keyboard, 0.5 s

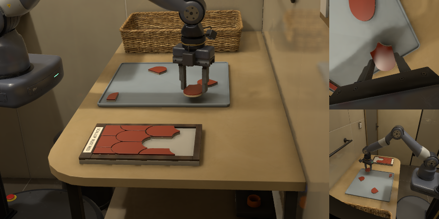R 62 505 1244, 0 100 0, 91 0 -43, 55. Base. Camera 1355, -2 42 91, 100 5 0

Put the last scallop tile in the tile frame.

> a45 r36 s123 e32 x10
